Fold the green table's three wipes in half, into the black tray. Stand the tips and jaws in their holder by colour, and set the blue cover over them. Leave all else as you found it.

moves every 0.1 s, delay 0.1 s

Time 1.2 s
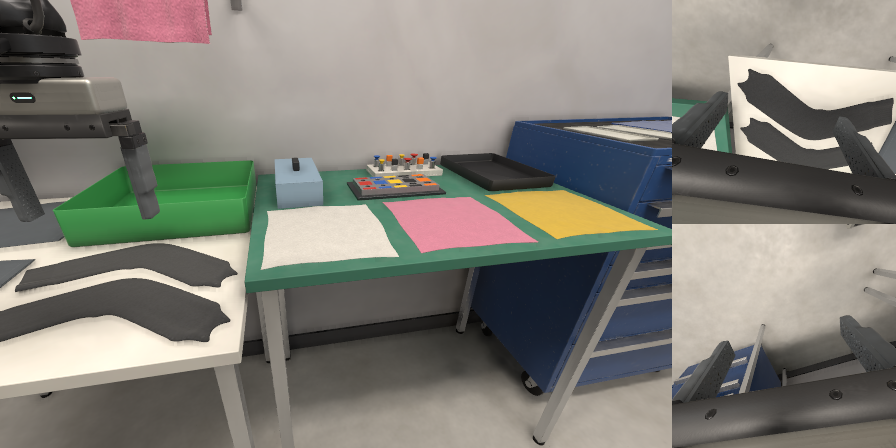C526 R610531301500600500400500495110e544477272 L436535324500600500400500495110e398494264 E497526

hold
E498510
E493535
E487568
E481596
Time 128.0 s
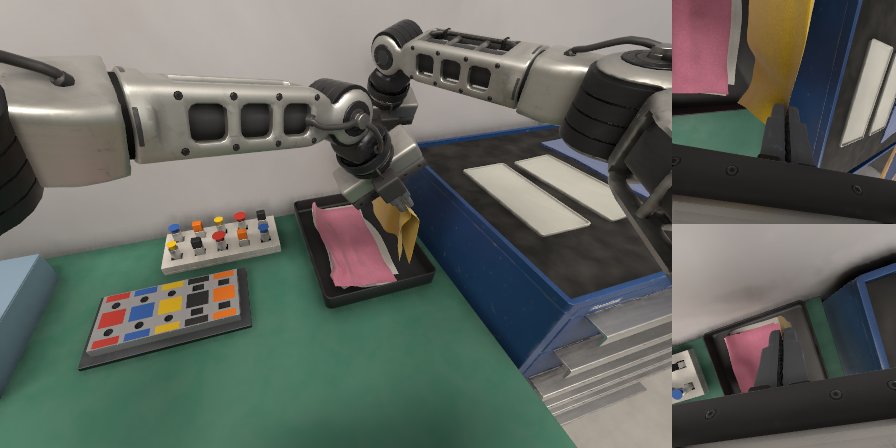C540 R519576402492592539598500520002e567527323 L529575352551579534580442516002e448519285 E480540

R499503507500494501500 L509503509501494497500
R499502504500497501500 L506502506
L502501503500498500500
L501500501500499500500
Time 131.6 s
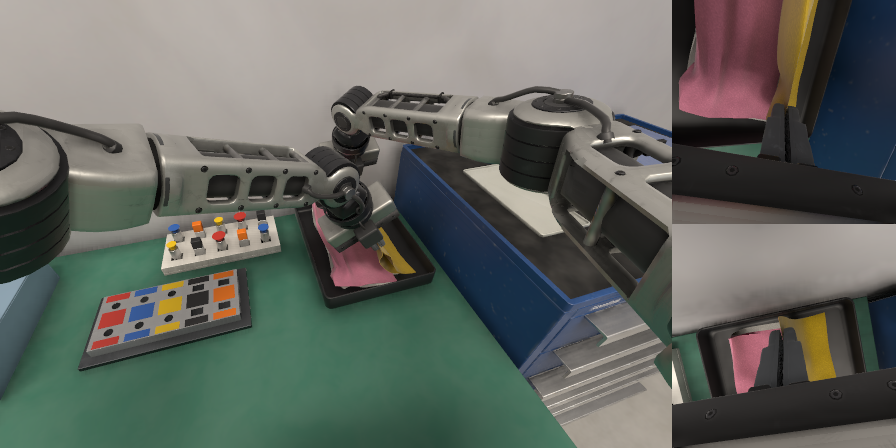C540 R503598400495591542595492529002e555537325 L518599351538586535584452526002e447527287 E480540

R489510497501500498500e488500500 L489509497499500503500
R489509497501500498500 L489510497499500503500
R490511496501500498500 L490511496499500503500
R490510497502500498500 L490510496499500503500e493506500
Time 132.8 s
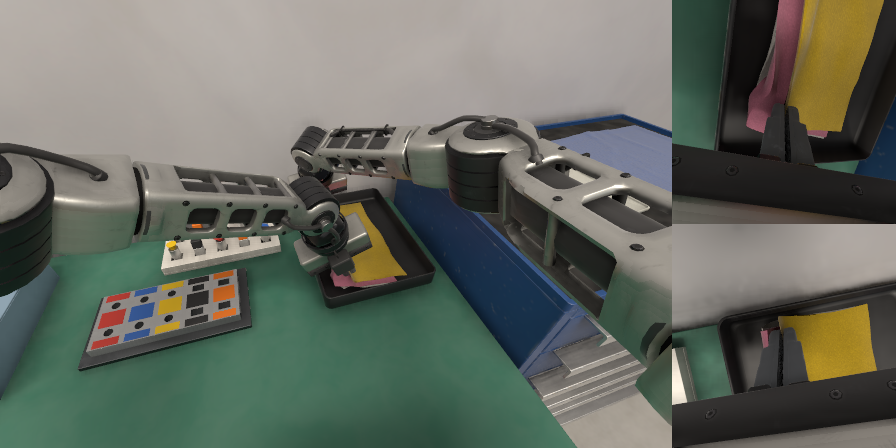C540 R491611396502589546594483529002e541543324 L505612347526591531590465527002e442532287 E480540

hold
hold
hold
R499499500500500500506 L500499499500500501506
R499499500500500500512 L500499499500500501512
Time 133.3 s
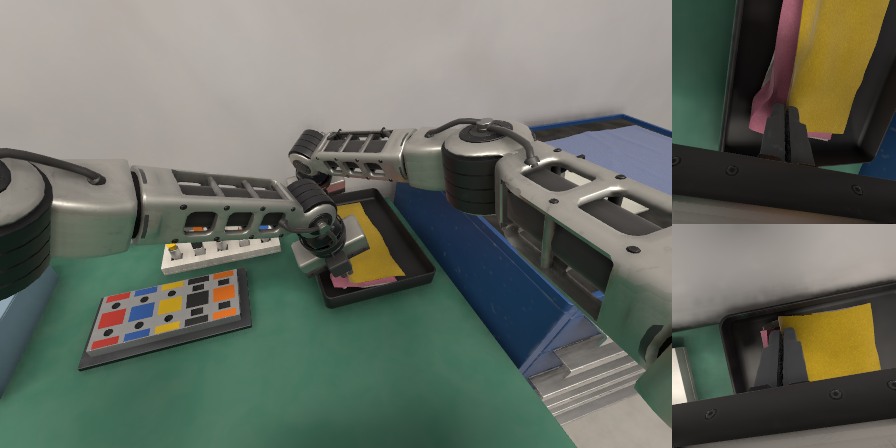C540 R490611396502589546594483529005e540543324 L505612347526591531590465527005e442532287 E480540

L500499500
R500499500500500500508 L499499500500500500508
R499499500
R499498500 L499497500
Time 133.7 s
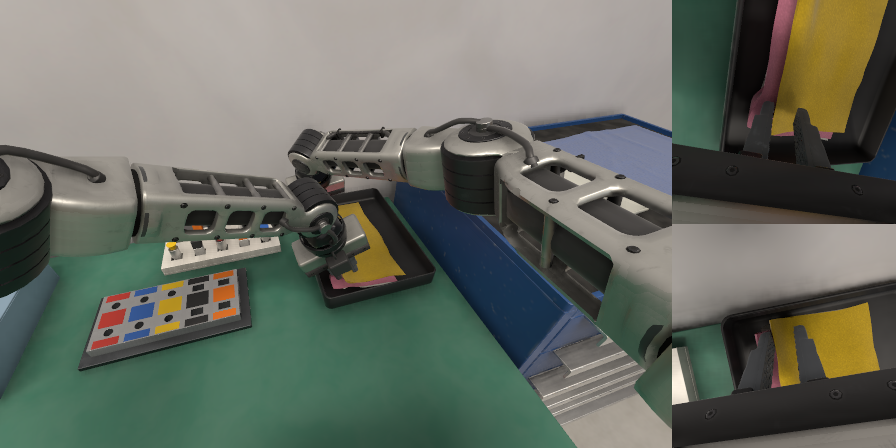C540 R490611396502589546594483529022e540543324 L505612347525592531590466527022e442531287 E480540

R499493499 L499492499499500502500
R499487498500500501500 L499486499499500504500
R500484498499500502500 L500484499500499504500
R500486499499500503490 L500485499500499504490
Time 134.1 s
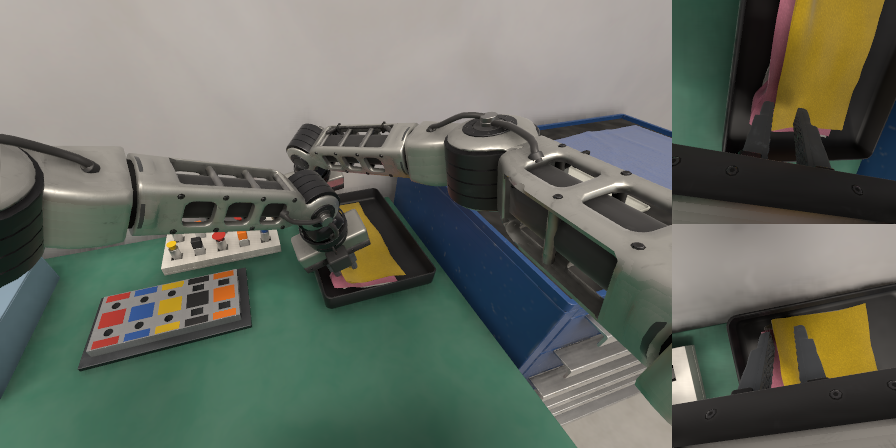C540 R490607396501589546594484529022e542540324 L504607347522593531591470528022e443527287 E480540

R501492501499500503500 L501492501500500505500
R503500503499500503494 L503500503500500505484
R503504504499500503500 L504504504500500505500e513507501
R503505504499500503500 L502504504499500505500e511510501
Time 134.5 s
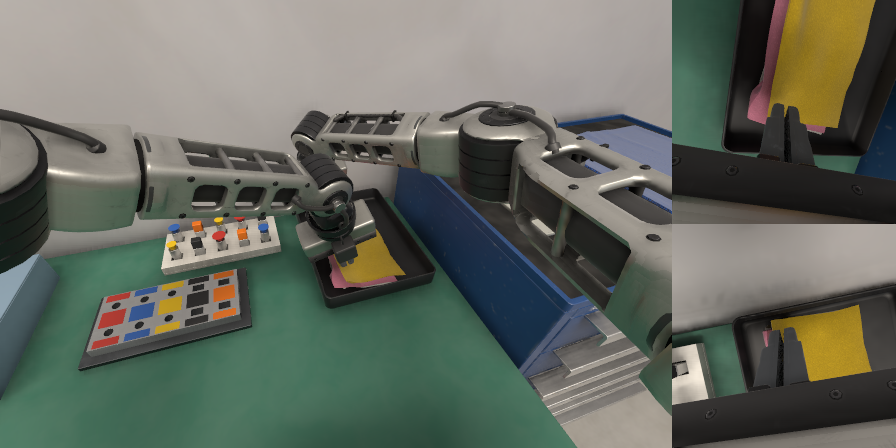C540 R490605396497589545595489529003e545540325 L505605348515594531593476528003e447527287 E480540

R500506502 L500506502e505511501
R498508501500500501500 L498509500500500501500e499511501
R496510499500500501500 L496511500500500501500
R496510499 L496510500
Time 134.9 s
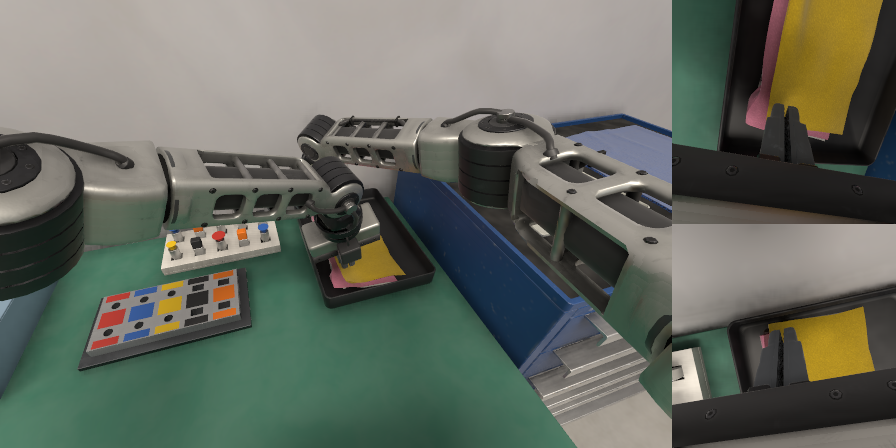C540 R490607397495590544595491529003e544541324 L505607348511595530594480528003e448530287 E480540

R496509499 L497510499500500501500
R496509500500500501500 L496510499
R496510500 L496510500500500501500
R497509499 L496509500
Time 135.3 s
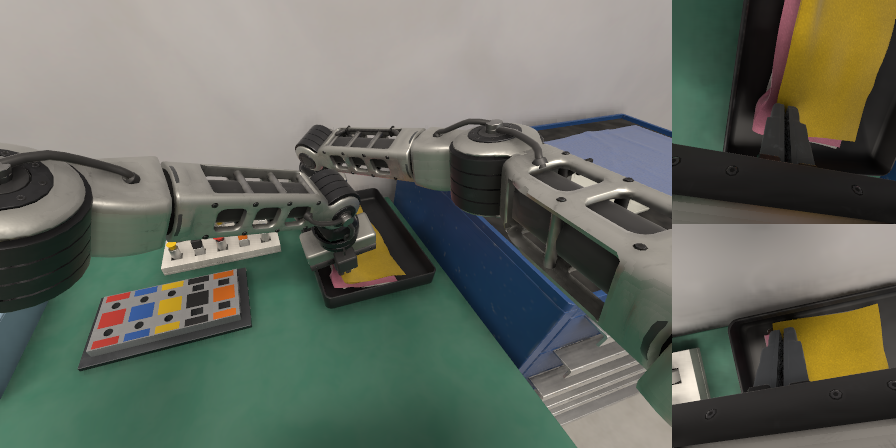C540 R489612397494590544595493529003e542545324 L503612348510595530594481529003e448534287 E480540

R498505499 L498505499500500501500e499506500
L499502500
hold
hold
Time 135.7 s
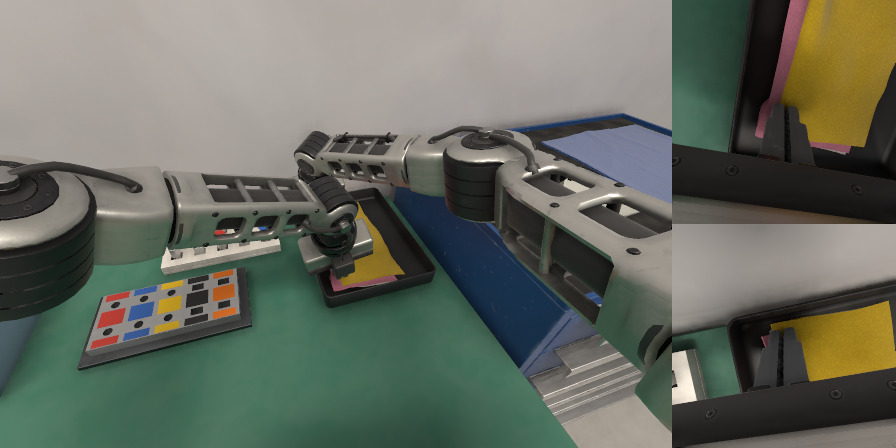C540 R488613397493590544595493529003e541545324 L502614348509595530594482529002e448535287 E480540

hold
R500496500 L500495499
R500490499 L500489499
R500481498e506485502 L499481498
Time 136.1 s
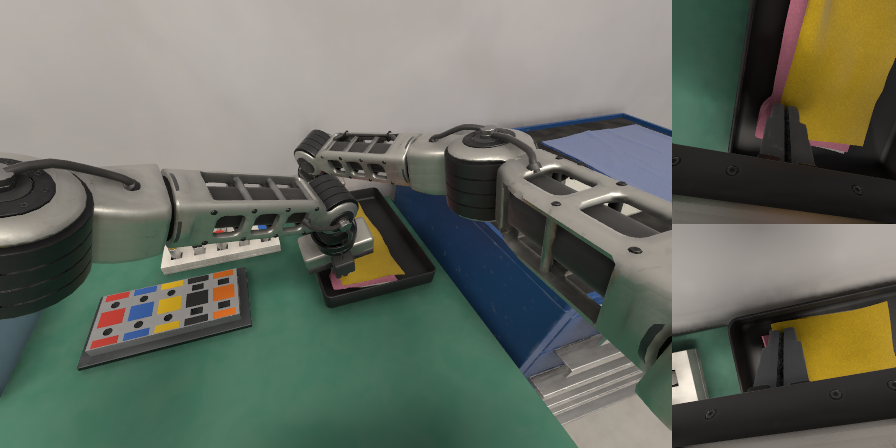C540 R488611396493590544595493529003e542544324 L502612348509595530594482529003e447533287 E480540

R501475498500500500506 L498475496501499501505
R500474497500500501500 L493472495502499502500
R498477496500500502504 L486473493502500503504
R496479496501500503500 L475475492501500504500
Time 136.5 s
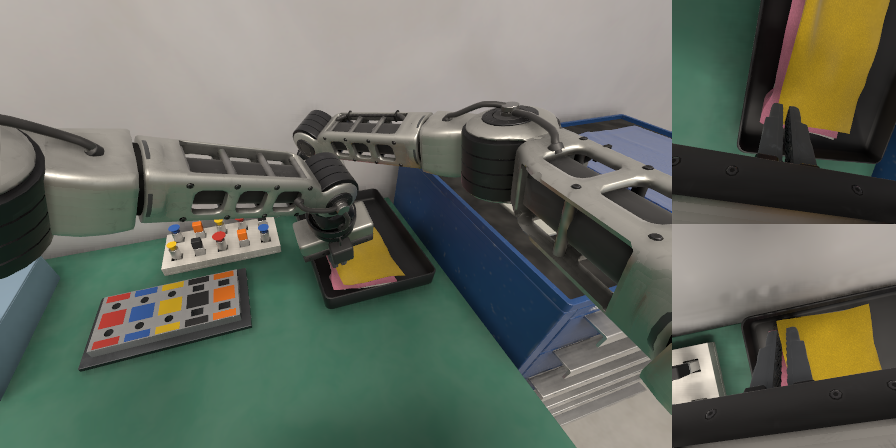C540 R488601395492589544596494529011e546538325 L499601346506594532594484529008e442524286 E480540

R494482495502500503505 L466478490501499505503
R492485495501500503500 L461482490502499505500
R491489495501500503500 L458486490502500505500
R490493495 L460490490501500504500
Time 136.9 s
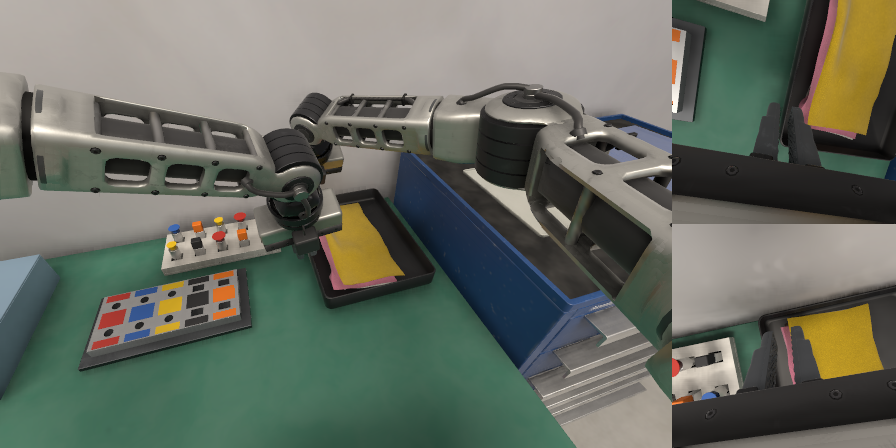C540 R485595393488588546596497529016e548535325 L485593342500594535595489529011e433516283 E480540

R489497495501499501505 L462493490501500504505
R486498494502499501500 L462494491502500504500
R485499494502500501503 L462495492502500503500
R483499494 L462496491501499503500
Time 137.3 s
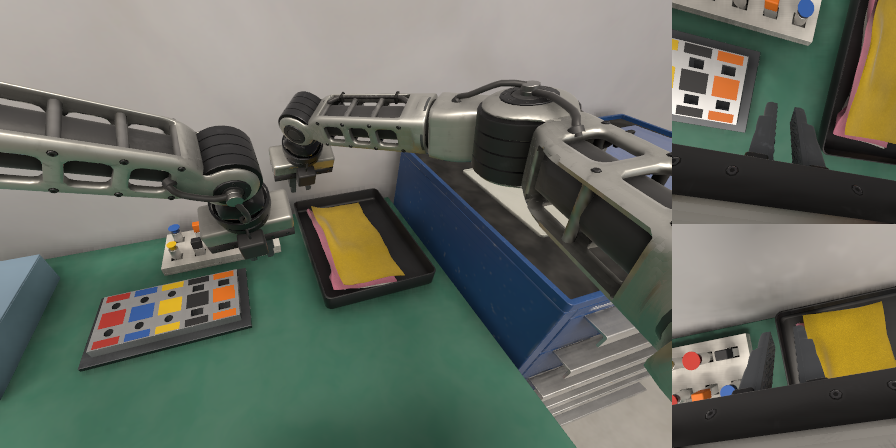C540 R479593390486586548596499530024e546535325 L466590337494592538596494529016e417509276 E480540

R483499494501500501500 L461496491501499503505
R483499494 L460497492502500503500e477491482
R483499494501500501504 L460498493502500504500
R485500495501500501500 L460498494502500504500
